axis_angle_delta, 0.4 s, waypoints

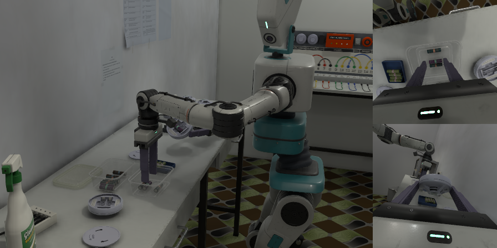R 414 108 123, 36 92 14, 91 -38 17, 102. L 442 401 51, 0 0 -100, 7 100 0, 57. Base. Camera 0 1657 648, 23 -92 -30, -97 -25 2

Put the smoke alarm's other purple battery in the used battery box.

right position: 0.0 0.0 0.0; rotation: 0.93 -0.36 0.09 0.2; gripper: 9.2
left position: -0.5 -7.0 5.1; rotation: -0.54 0.19 0.82 17.8
base: 0.0 0.0 0.0
